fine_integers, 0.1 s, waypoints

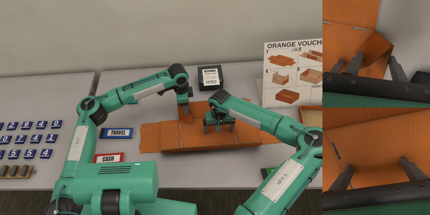R 598 -186 15, 1 0 -100, -22 98 0, 103. L 667 -31 78, 1 -8 -100, 98 21 -1, 56. Base. Camera -134 -228 1070, 60 24 -76, 21 -97 -14
59848,-18557,1476,-3493,31159,15,10266,66717,-3055,7847,19283,23989,-896,5618,0,0,0

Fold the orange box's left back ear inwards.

59771,-18690,50,-3275,31232,75,10300,66480,-4227,7670,19151,24026,-933,1268,8,1,-1
